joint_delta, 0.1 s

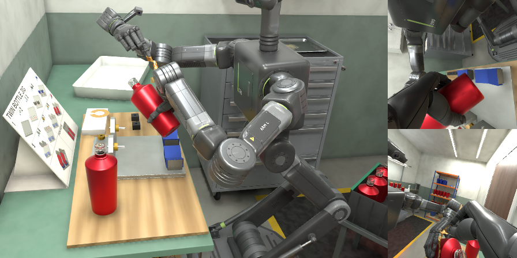R joints 82 25 -41 78 137 -86 -25, 425 -32 389, -50 52 -70, 0 80 59, 0, tips 14 41 125, 16 53 126, 6 44 68, -10 41 61, -21 40 55. L joints 76 44 -54 117 108 -76 -79, 396 65 213, 45 -35 -82, 72 69 10, 70, tips 17 0 125, 20 -85 126, 4 -85 126, -13 -86 122, -27 -88 109. Torso joints 249. Base. Camera 554 1194 762, -21 -86 -46, -98 21 5

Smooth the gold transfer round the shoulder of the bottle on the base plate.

R483504501510496502491500t501506498i501494498m500500500r500500500l500500500 L501501501501501500501485t497445489i499530494m501517497r501509500l501502501 B500500500
